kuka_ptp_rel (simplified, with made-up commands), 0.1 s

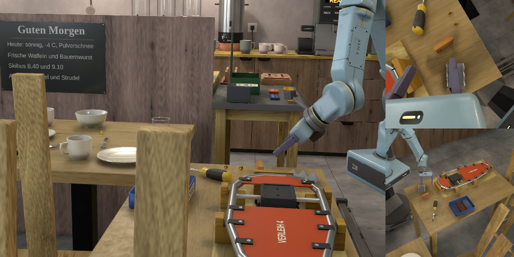R joints -22 29 11 132 111 -60 160, 472 88 100, 49 -53 -69, -64 -76 13, 72. Torso joints 486. Base. Camera 1077 1417 445, -25 -95 -21, -97 25 2

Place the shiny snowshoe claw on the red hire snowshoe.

PTP_REL {A1 -0.16, A2 0.05, A3 -0.05, A4 0.36, A5 -0.23, A6 0.01, A7 0.55}
GRIP(72.0)
